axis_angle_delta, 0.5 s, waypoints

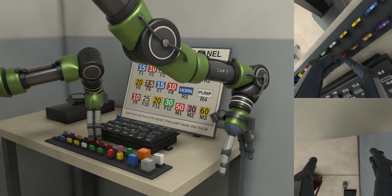R 569 -399 5, 0 0 -100, 100 0 0, 126, tips 0 -75 146, 12 74 147, -12 74 147. L 408 -2 40, -8 -8 -99, 71 69 -12, 6, tips 0 12 146, 12 -11 147, -12 -11 147. Base. Camera -225 -773 376, 73 64 -22, 66 -75 -1

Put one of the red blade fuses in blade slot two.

right position: 0.0 0.0 0.0; rotation: -0.92 -0.39 0.02 0.1
left position: -0.1 0.0 -0.9; gripper: 0.6; thumb: 0.0 0.0 0.0; index: 0.0 0.0 0.1; middle: 0.0 0.0 0.1
base: 0.1 0.0 0.0
